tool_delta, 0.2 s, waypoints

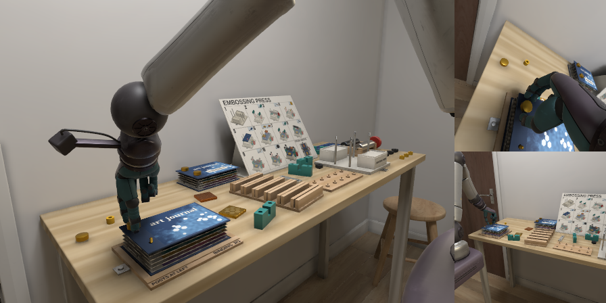R -181 231 498, 1 100 0, -43 0 90, 31, tips 15 24 124, 24 69 125, 6 70 126, -10 40 64, -22 39 58. Base. Camera 298, -1 21 98, 100 3 0

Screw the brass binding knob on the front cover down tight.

R498499500500501443501t500500500i500500500m500500500r500500502l500500501 B500500500
